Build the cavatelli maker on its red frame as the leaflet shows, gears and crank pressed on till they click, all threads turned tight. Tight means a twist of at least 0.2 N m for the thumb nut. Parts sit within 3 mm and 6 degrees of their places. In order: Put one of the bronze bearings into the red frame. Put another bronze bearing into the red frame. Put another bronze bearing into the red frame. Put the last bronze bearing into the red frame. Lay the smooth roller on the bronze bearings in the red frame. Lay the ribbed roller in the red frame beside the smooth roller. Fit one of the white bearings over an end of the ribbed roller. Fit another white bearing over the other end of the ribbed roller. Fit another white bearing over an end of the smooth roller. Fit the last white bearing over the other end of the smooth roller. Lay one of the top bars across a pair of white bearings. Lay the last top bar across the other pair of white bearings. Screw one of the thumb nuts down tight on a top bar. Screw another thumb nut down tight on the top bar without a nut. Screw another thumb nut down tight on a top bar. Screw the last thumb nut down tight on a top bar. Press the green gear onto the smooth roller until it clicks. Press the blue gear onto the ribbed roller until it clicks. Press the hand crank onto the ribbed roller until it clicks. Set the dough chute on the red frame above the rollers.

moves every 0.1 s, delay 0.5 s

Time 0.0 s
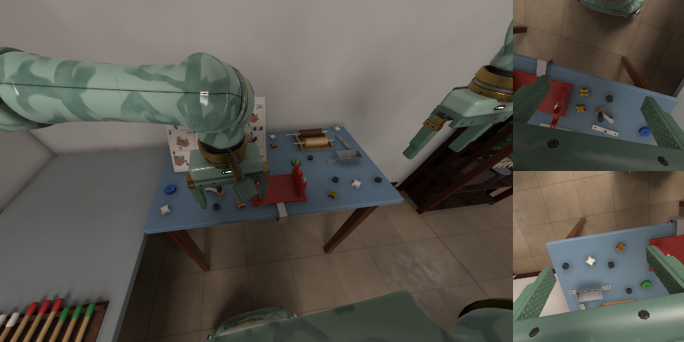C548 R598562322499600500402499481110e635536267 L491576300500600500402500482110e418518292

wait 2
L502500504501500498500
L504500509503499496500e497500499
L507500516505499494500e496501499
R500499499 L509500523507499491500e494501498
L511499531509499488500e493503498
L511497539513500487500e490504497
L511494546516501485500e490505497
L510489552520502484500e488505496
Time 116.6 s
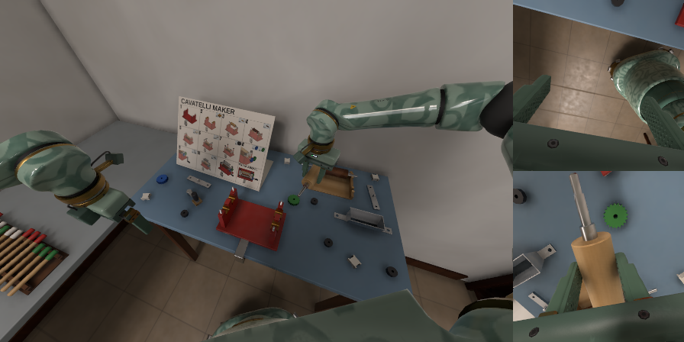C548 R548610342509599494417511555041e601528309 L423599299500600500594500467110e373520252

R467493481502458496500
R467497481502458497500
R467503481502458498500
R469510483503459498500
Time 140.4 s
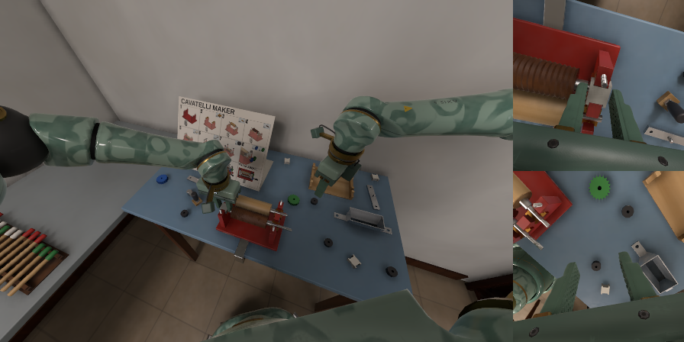C548 R551598323500600500572500570049e616525297 L477622323499600500406500533032e419531295

R491515541503512503500 L487471494500494500500
R489519553506520505500 L470472487500486500500
R487521558508524505500 L458476481500480500500
R487522560509524505494 L452482478500477500500
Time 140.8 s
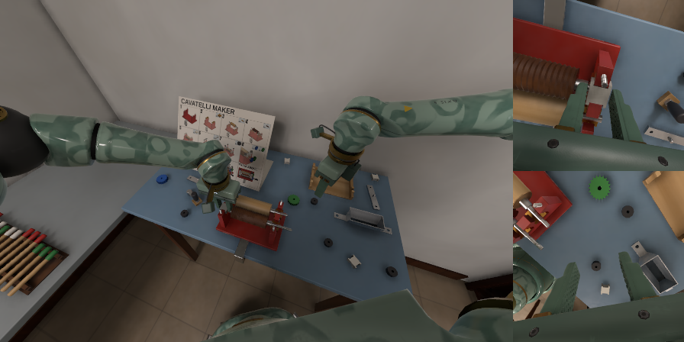C548 R551598323500600500572500570049e616525297 L477622322499600500406500533027e419531295

R488523561510525504500 L449485477499475500500
R489523561510525503500 L449487477499475500500
R489522561510525502500e463518519 L449488477499475500500
R490523559511525501500e458520518 L449489477499475500500
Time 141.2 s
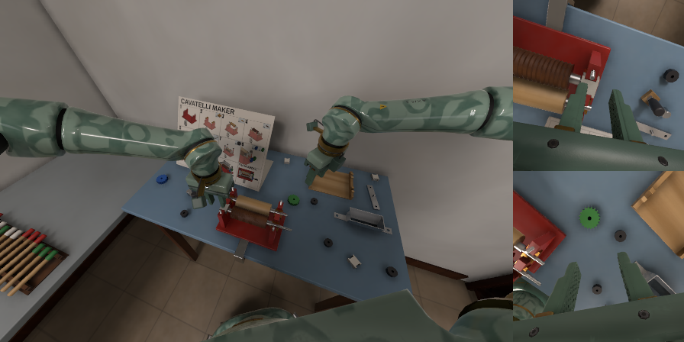C548 R547605339496600505583500556046e610529303 L470611320499600500403499524027e412524291

R491524555510523501500e456523515 L452490478499477500500
R493524549509519500500 L458491480500480500500
R497523536506513500500 L466492484500486500500
R499521522504506500500 L474494488499493501500e483508473
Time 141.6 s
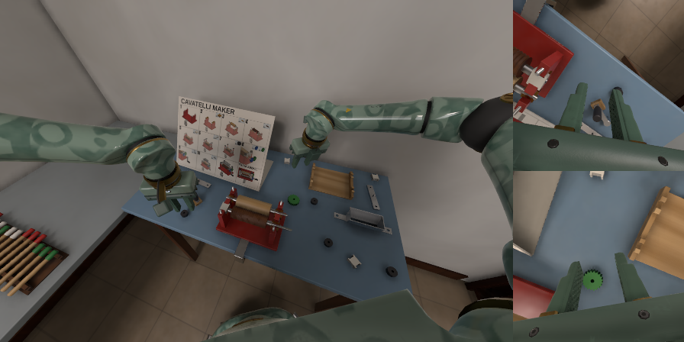C548 R542615365495598519597500524040e599537311 L450604311500600500401500489027e393519278

R501515511 L485497492499497501500
L494499496
hold
hold
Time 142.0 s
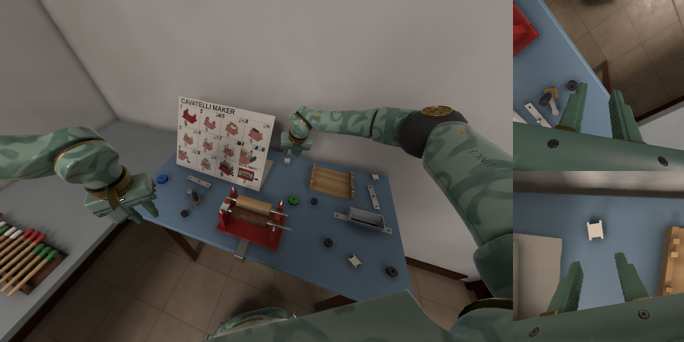C548 R539625388503595531600500492040e580547318 L430600303500600501410501457027e377518260

R501514502 L500500500
R502527505
R502528506500501500500
R501518506
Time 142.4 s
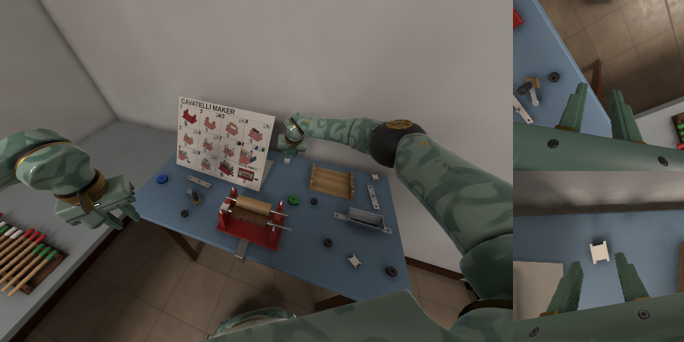C548 R538632394505594534599500487040e572553318 L423599299500600500413500451027e373520252

R501509503
R500503501501500500460
hold
R500500500
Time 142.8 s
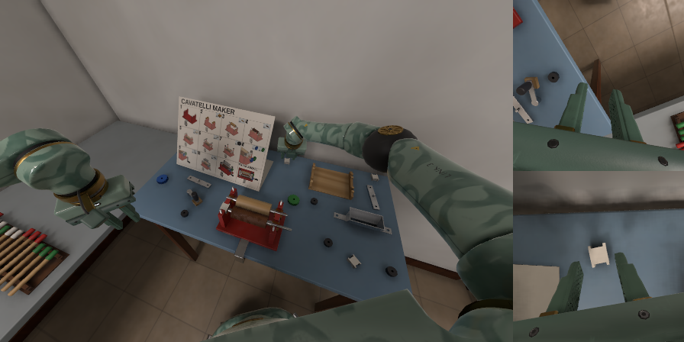C548 R539638395504594534599500487040e568557318 L423599299500600500413500451027e373520252

hold
R500497499500499500500
R498484495500497500500
R497470490500494500500
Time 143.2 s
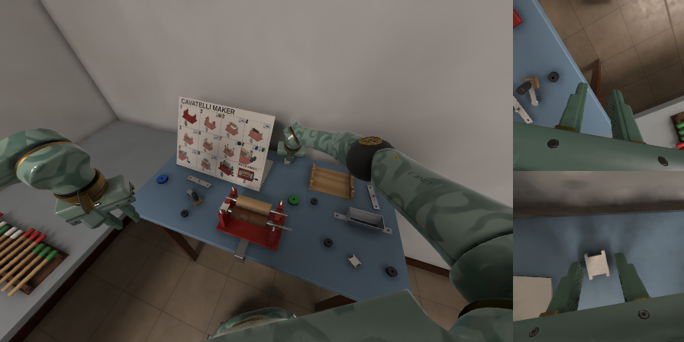C548 R539643397505594534599500486038e563562317 L423599299500600500413500451027e373520252

R494466479500483500500
R490470468500471500500
R488476464499465500500
R488479464499463500500
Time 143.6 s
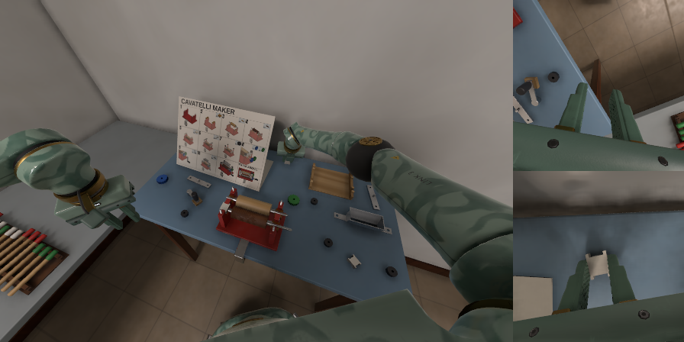C548 R539643396504594534599500486023e563561317 L423599299500600500413500451027e373520252

R488481465500462500500
R488481464500462500500
R488481462500461500500
R488482460500460500500
